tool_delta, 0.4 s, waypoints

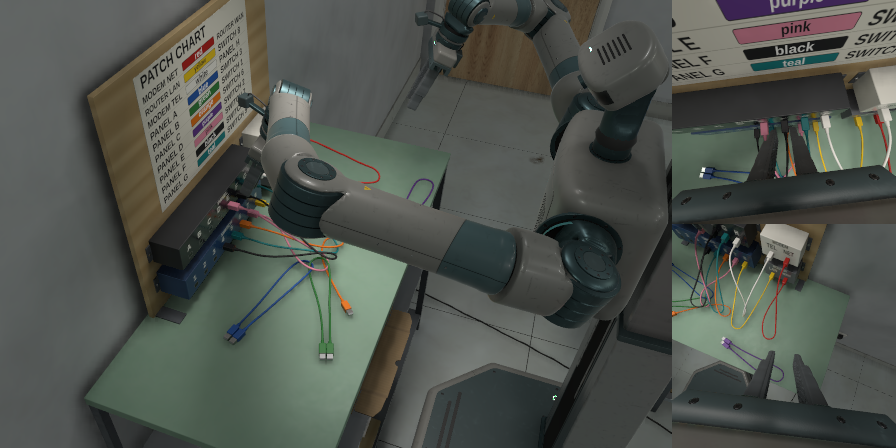R 205 795 1334, -37 93 3, 9 1 100, 34. L -174 867 1079, -38 91 14, 32 -1 95, 23. Base. Camera 1054, 1 67 74, 100 -2 0

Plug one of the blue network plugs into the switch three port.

R500500500500500500500 L480420481519501458504 B501500500
